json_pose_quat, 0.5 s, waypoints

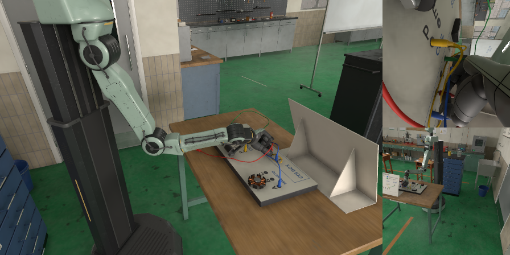R 677 332 53, 77 19 -61, -24 97 0, 0, tips 21 43 129, 24 66 132, 8 54 76, -13 52 67. Base. Camera 758 -650 700, -40 78 -48, 90 43 -5
{"arm": {"position": [0.677, 0.332, 0.053], "rotation": [0.437, -0.107, 0.891, 0.054], "gripper": 0.000, "thumb": [0.021, 0.043, 0.129], "index": [0.024, 0.066, 0.132], "middle": [0.008, 0.054, 0.076], "ring": [-0.013, 0.052, 0.067]}, "base": [0.000, 0.000, 0.000]}

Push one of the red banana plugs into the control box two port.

{"arm": {"position": [0.677, 0.331, 0.042], "rotation": [0.436, -0.107, 0.892, 0.054], "thumb": [0.025, 0.064, 0.117], "index": [0.029, 0.046, 0.118], "middle": [0.009, 0.054, 0.076]}}
